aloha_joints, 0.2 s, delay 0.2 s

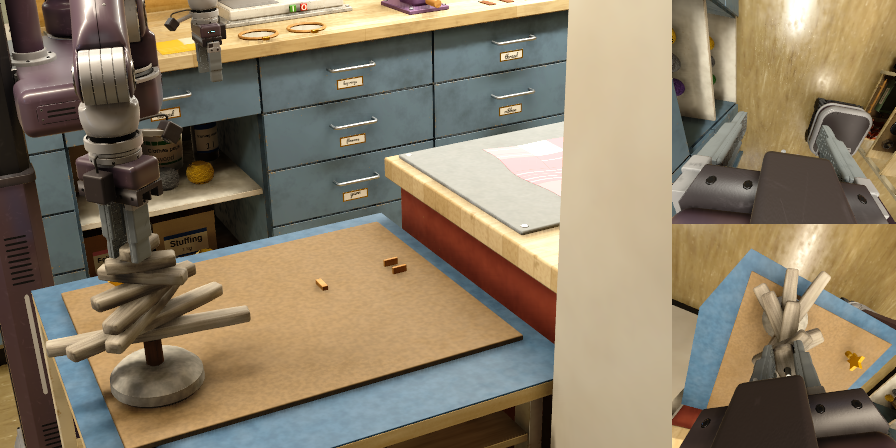R joints 102 36 27 70 0 47 41, -38 -652 223, 0 0 -100, -61 79 0, 27. L joints 43 48 24 73 0 34 -43, 398 502 130, 0 0 -100, 0 -100 0, 94. Torso joints 754. Base. Camera -216 -1813 737, 34 85 -40, 92 -39 -5
[0.750, 0.842, 0.420, 1.281, 0.000, 0.599, -0.750, 1.00, 1.778, 0.629, 0.473, 1.218, -0.005, 0.820, 0.712, 0.28, 0.754, 0.000, 0.000, 0.000]

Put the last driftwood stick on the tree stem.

[0.750, 0.842, 0.421, 1.281, 0.000, 0.599, -0.749, 1.00, 1.779, 0.640, 0.477, 1.214, -0.004, 0.807, 0.710, 0.46, 0.754, 0.000, 0.000, 0.000]
